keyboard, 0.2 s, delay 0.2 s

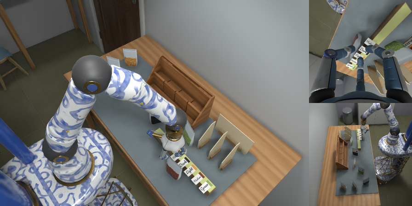R 65 905 438, -1 100 1, 72 1 69, 31, tips 0 -24 146, 20 11 147, -21 12 146. Base. Camera 1078, 0 79 61, 100 0 0

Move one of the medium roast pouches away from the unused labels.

> d3 f1 s3 x1
